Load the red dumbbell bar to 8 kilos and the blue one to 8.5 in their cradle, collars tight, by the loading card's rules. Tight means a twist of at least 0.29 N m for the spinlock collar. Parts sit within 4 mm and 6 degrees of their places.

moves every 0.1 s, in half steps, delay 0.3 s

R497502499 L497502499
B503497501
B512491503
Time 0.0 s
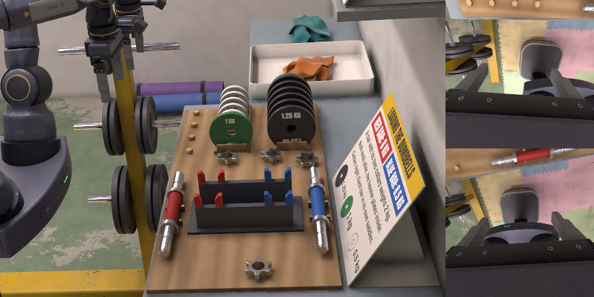C529 R427671633500600500488500401110e363613589 L430684710500600500488500401110e355615730

B523482506
B535473509
B543466511
B549461512
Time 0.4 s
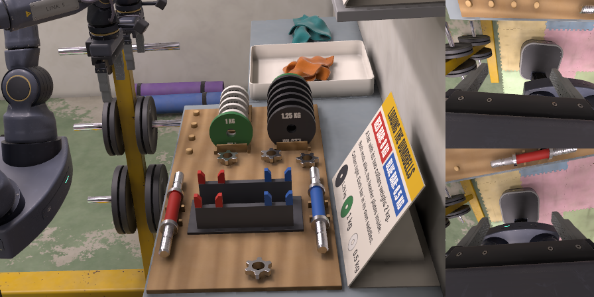C529 R429670632500600500488500401110e364613588 L432684708500600500488500401110e357615728

B550460513
B549461513
B544465511
B536472509
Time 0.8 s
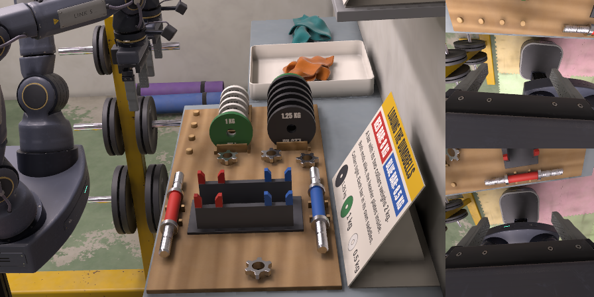C529 R446671618500600500491500400110e381613574 L446684695500600500491500400110e369615714

B526480507
B515488504
hold
hold
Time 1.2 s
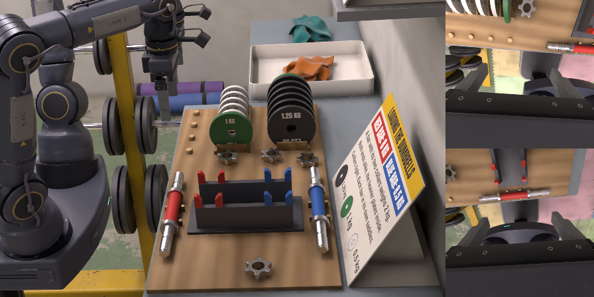C529 R463671606500600500494500400110e399613559 L461684683500600500494500400110e383615699

hold
L502502499
hold
hold
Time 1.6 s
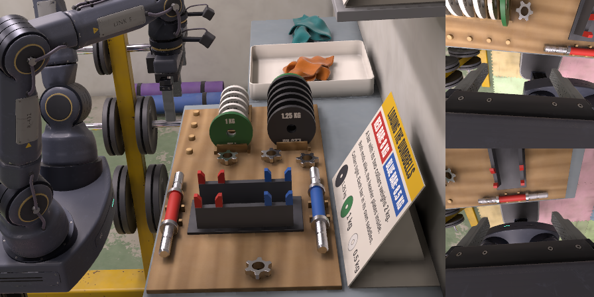C529 R464670605500600500495500400110e403613556 L462684682500600500495500400110e386616696

hold
R518512500499488498460 L519508502500500496460
R543526501496472497460 L546518507500500491460
R572540502496456495460 L577528511499500485460
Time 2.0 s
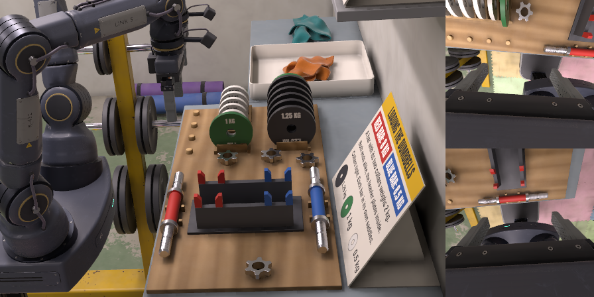C529 R465671605500600500495500400110e403613556 L462684681500600500495500400110e386615696

R591550504495444494500 L598534514499500480500
R605558504495436494460 L614540515499500476460
R608560507492432493460 L622542516498500474460
R610564506494432492465 L624540517498498472460
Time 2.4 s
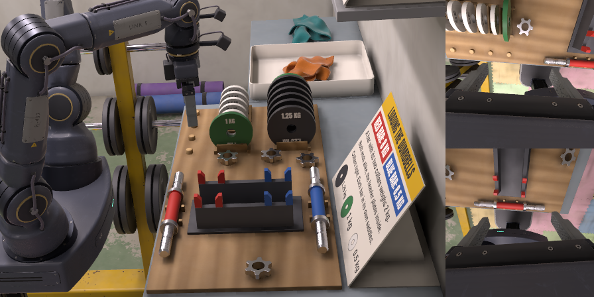C529 R473675605501600498512498401109e409615559 L471687683505600500495500400109e392615695

R608568507494432492500 L627540518499500471464
R607572505494432492500 L627540518499500471500
R606574508494432492500 L624542517500500473500
R605576506494436492500 L607546514499498476500
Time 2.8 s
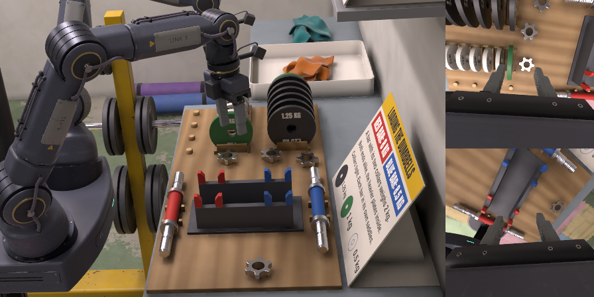C529 R498689607508600495560492420050e426622566 L499696687524597498495499400044e408617695

R604580507494436492500 L590552511498500479500
R598582505494438492500 L552550506500500487500
R593586508496440491500 L523544502501500493500
R569594504496456493500 L504526498
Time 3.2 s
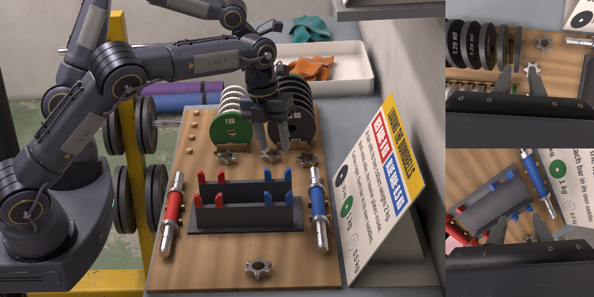C529 R520704608514599496589486457045e442634571 L523706690539592498495500400030e425624695

R546598502497470495500
R519580502
R506560499
R498530501
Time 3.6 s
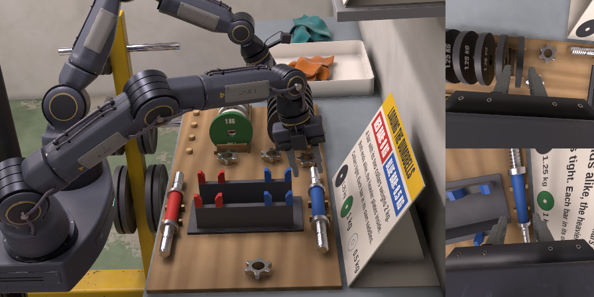C529 R537722610519598498598481492045e456652575 L528713691543590498495500400030e431628695

R497512499
hold
hold
hold
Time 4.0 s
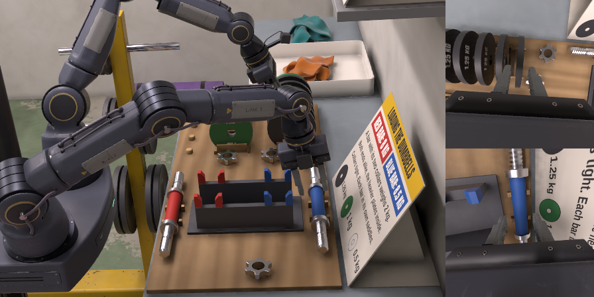C529 R539732610520598499598480495045e459658576 L528713691543590498495500400030e431627695

hold
R496500495 L496502497
hold
L496500497
R497502499
hold
R497504499500498500500
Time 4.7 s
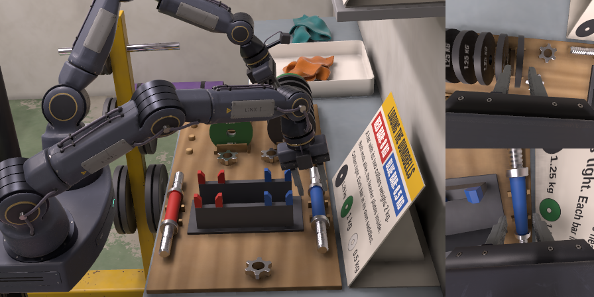C529 R539732610520598499598480495045e459658576 L528713691543590498495500400030e431627695

R501518502
R505536502
R509552500
R510558497
R508552498
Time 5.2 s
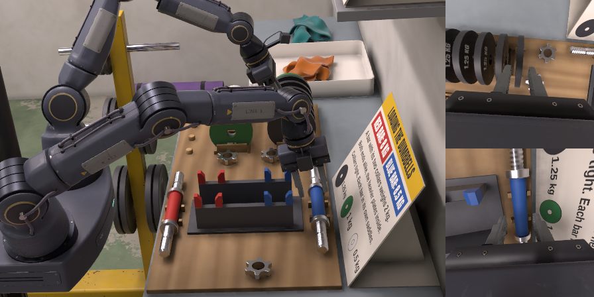C529 R539735610520598499598480496045e459658576 L528713691543590498495500400030e431627695

R506544499
R504524498502498499500
R499510498
hold
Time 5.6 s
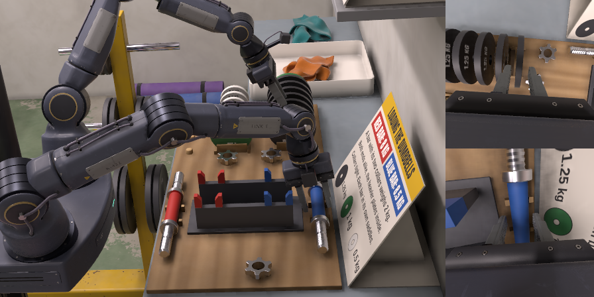C529 R541745610519598499598480496045e462665578 L528713691543590498495500400030e431627695

R497500499500500500460
R497500499500500500460
R497502499500500500460
R497502499500500500460
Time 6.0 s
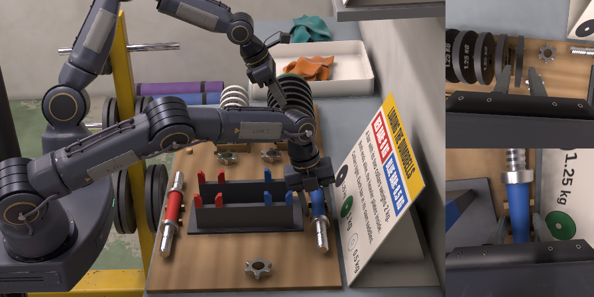C529 R542747610520598500598480497045e463668578 L528713691543590498495500400030e431627695

R495502498500500500470
hold
hold
hold
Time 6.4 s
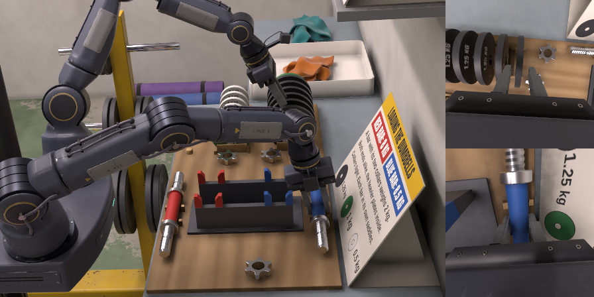C529 R542747610520598500598480497030e463668578 L528713691543590498495500400030e431627695

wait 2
R495480498
R495458498
R496422500
R498392501
R496372500 L496500497
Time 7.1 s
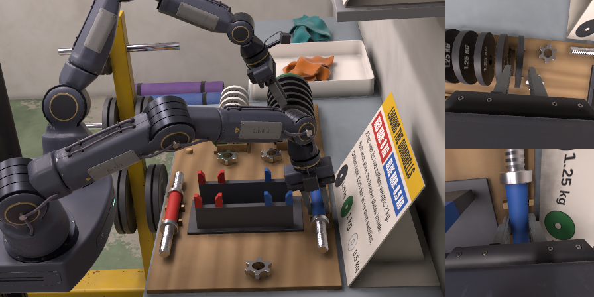C529 R542747610519598499598481496030e463667578 L528713691543590498495500400030e431627695

R486382498
R458408501501502497500
R423450502
R403476503
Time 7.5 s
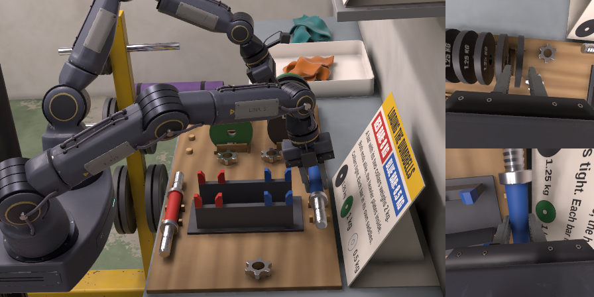C529 R541728610519598499598481497029e460660577 L528713691543590498495500400030e431627695

R407488501
R429500501
R457508499
R481506498
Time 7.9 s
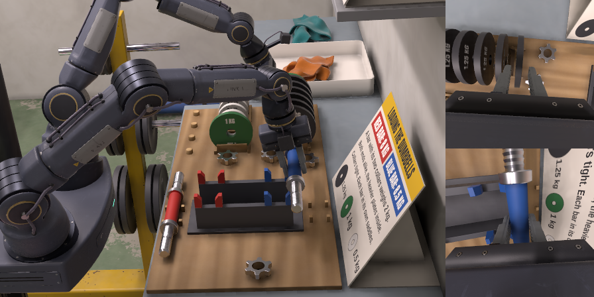C529 R526720611520598500598480496029e451644572 L528713691543590498495500400030e431627695

hold
hold
hold
hold
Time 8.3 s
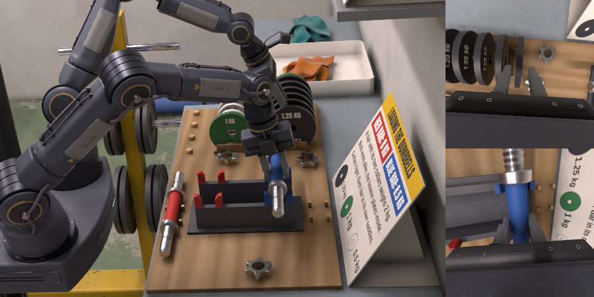C529 R519723611520598499598480496029e446638570 L528713691543590498495500400030e431627695

R497508499499502498500
R500522500
R497532499
R499526498
R496520497
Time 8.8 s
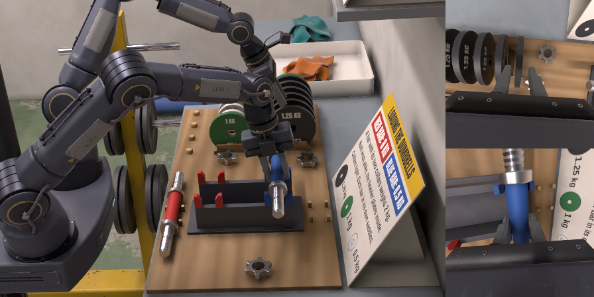C529 R519723611520598499598480496029e446639570 L528713691543590498495500400030e431627695

R496520497500500500516
R496510497
hold
hold
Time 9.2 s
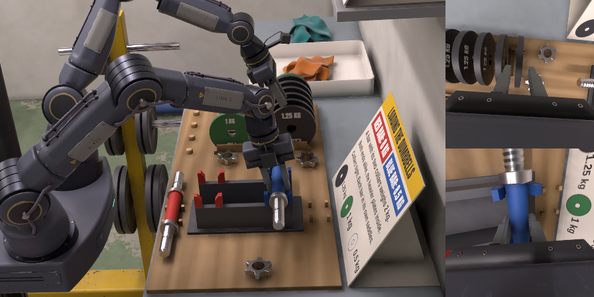C529 R519731611520598499598480495029e449641571 L528713691543590498495500400030e431627695

hold
hold
hold
hold
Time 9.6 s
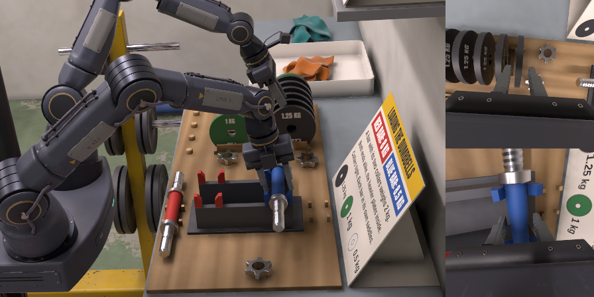C529 R519732611520598499598480495045e449642571 L528713691543590498495500400030e431627695

R497502499
R497498499
R493478499
R488454499
R478426500
R462416501501500502509
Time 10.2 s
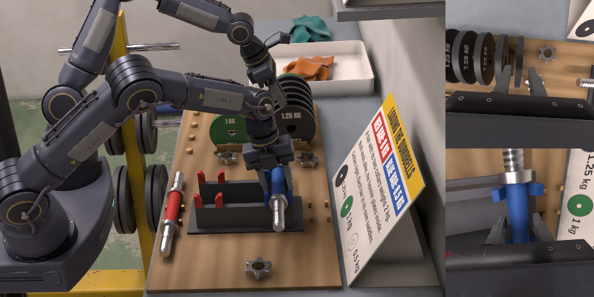C529 R519732611520598499598480495045e449642571 L528713691543590498495500400030e431627695

R426438503501500506500
R391470504500500509500
R371498505501500511500
R365508506502500513500
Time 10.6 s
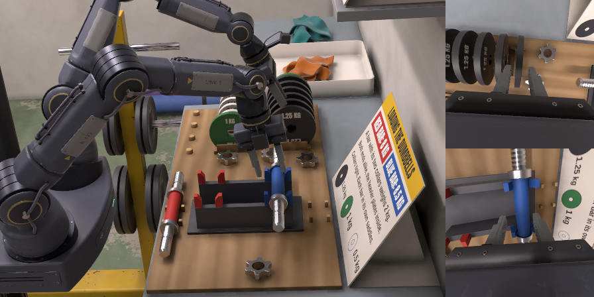C529 R515719612520598499598480495045e443635569 L528713691543590498495500400030e431627695

R362514505501500515500
R360514506501500515500
R361516508500500513500
R369522506500500513500
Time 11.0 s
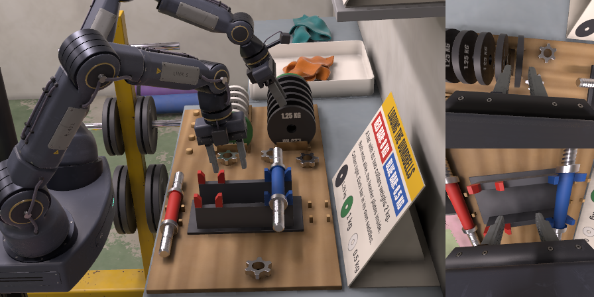C529 R492716613513599500599487495054e432625565 L528713691543590498495500400030e431627695

R395550504501500511500
R430574503502502508500
R465576501
R485560501499500503500
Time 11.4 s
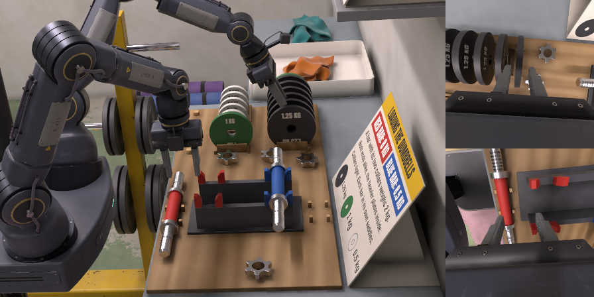C529 R461720614503600500600497495054e422619561 L528713691543590498495500400030e431628695

R495532498
hold
R499502498
hold
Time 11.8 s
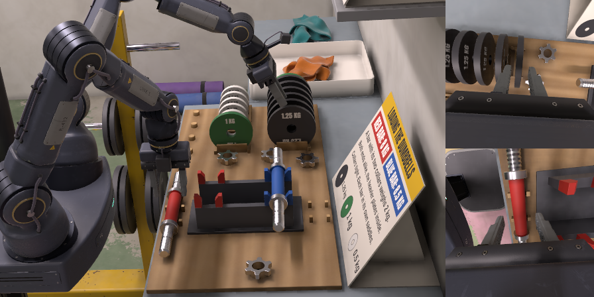C529 R455733615500600500600500495054e425621566 L528713691543590498495500400030e431628695

R499506498
R499520498
R501538497
R501552497
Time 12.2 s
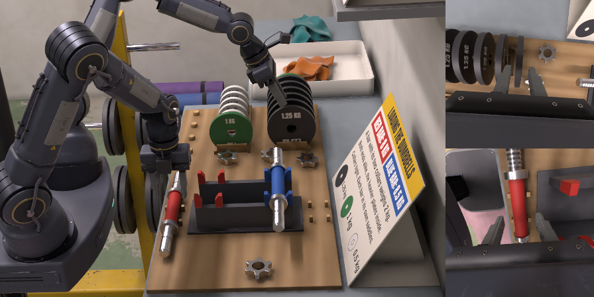C529 R455733615500600500600500495054e426622566 L528713691543590498495500400030e431628695

R499558498
R497554499
R497544499502500499500
R497526499
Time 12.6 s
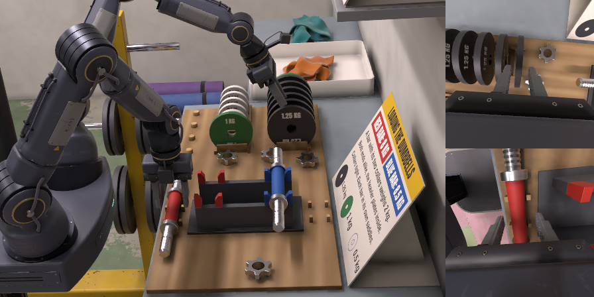C529 R455741614500600500600500495054e430624569 L528713691543590498495500400030e431628695

hold
hold
R499500498500500500460
R499502498500500500460
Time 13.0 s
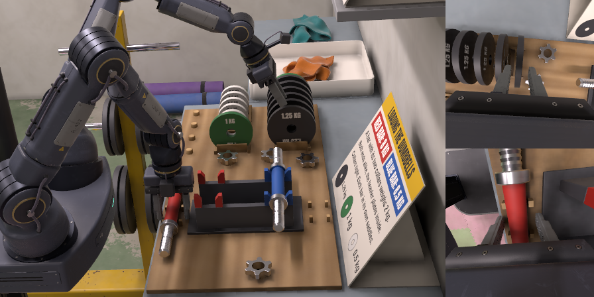C529 R455748614500600500600500495054e434628573 L528713691543590498495500400030e431628695

R499502498500500500460
hold
R497502499500500500460
R497502499500500500461
hold
